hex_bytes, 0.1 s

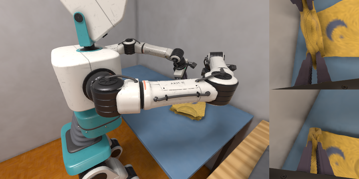R 459 389 697, 31 83 46, -47 55 -69, 12. L 346 391 771, 45 82 35, -47 56 -69, 11. Base. Camera 555, -2 50 87, 100 4 0

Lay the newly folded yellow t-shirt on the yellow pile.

7FE8588097D18067F9F1780184E80C7D38047EBF22800800800
